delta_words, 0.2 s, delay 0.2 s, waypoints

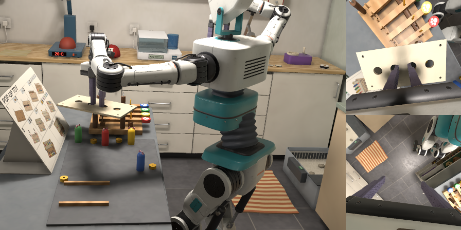R 253 382 2083, 0 100 0, -63 0 -78, 128. L -270 552 1568, 1 100 -1, 93 -1 -37, 29. Base. Camera 693, 2 35 94, 100 -7 0

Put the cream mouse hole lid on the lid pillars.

R right 1 up 1 tipaway 0 L right 15 up 1 away 109 cw 43 close 29 B500500500
